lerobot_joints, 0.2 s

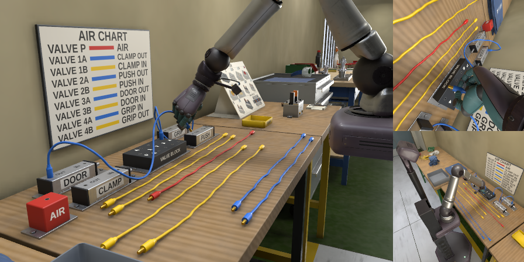R joints -18 35 -14 102 61 26 -141, 596 96 110, 48 -32 -82, 11 94 -31, 2, tips 17 34 106, 18 57 108, 7 45 63, -10 42 56, -22 41 51. Torso joints 718. Base. Camera 47 1049 366, 46 -86 -24, -89 -47 -2
{"j1.pos": -18.3, "j2.pos": 34.7, "j3.pos": -14.3, "j4.pos": 101.8, "j5.pos": 60.6, "j6.pos": 25.6, "j7.pos": -141.4, "grip.pos": 2, "thumb_x.pos": 16.6, "thumb_y.pos": 34.0, "thumb_z.pos": 106.2, "index_x.pos": 18.3, "index_y.pos": 57.4, "index_z.pos": 108.3, "middle_x.pos": 6.7, "middle_y.pos": 45.2, "middle_z.pos": 62.6, "ring_x.pos": -10.0, "ring_y.pos": 42.2, "ring_z.pos": 56.2, "little_x.pos": -21.7, "little_y.pos": 41.4, "little_z.pos": 51.4, "t1.pos": 718.1, "forward.pos": 0.0, "left.pos": 0.0, "turn_left.pos": 0.0}

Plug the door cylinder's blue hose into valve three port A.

{"j1.pos": -11.7, "j2.pos": 34.9, "j3.pos": -2.5, "j4.pos": 102.7, "j5.pos": 79.4, "j6.pos": 10.6, "j7.pos": -159.0, "grip.pos": 0, "thumb_x.pos": 19.1, "thumb_y.pos": 50.8, "thumb_z.pos": 96.9, "index_x.pos": 22.2, "index_y.pos": 40.5, "index_z.pos": 97.1, "middle_x.pos": 6.7, "middle_y.pos": 44.9, "middle_z.pos": 63.0, "ring_x.pos": -10.5, "ring_y.pos": 41.8, "ring_z.pos": 56.7, "little_x.pos": -21.2, "little_y.pos": 41.1, "little_z.pos": 51.9, "t1.pos": 717.9, "forward.pos": 0.0, "left.pos": 0.0, "turn_left.pos": 0.0}
